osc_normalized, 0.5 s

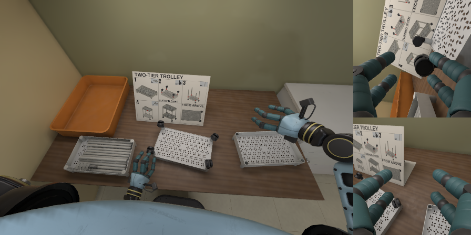R 464 -269 329, 74 47 -48, 45 -88 -17, 53, tips 19 -34 131, 19 35 131, -19 36 131, -19 -36 131. L 309 170 108, 99 -11 -2, -5 -27 -96, 45, tips 19 31 131, 19 -31 131, -19 -31 131, -19 31 131. Base. Head 8 56. Camera 121 9 749, 55 8 -83, 14 -99 0

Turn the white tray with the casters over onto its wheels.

[-0.110, 0.205, -0.399, 0.241, 0.458, -0.125, 0.36, 0.000, 0.048, 0.000, 0.000, -0.043, 0.000, 0.000, -0.043, 0.000, 0.000, 0.046, 0.000, 0.063, 0.108, 0.022, -0.267, 0.431, 0.105, 0.55, 0.000, -0.056, 0.000, 0.000, 0.045, 0.000, 0.000, 0.045, 0.000, 0.000, -0.044, 0.001, 0.000, 0.000, 0.000, 0.000, 0.000]
